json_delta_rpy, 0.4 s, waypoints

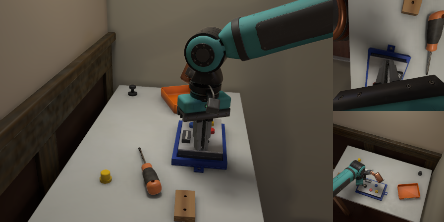R 697 36 52, 0 1 -100, 75 66 0, 7. Camera 498 747 470, 34 -84 -42, -92 -39 3

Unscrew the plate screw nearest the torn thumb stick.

{"arm": {"position": {"x": -0.3, "y": 0.0, "z": -0.4}, "rotation": {"roll": 0.0, "pitch": 0.0, "yaw": 57.1}, "grip": 0.00}}
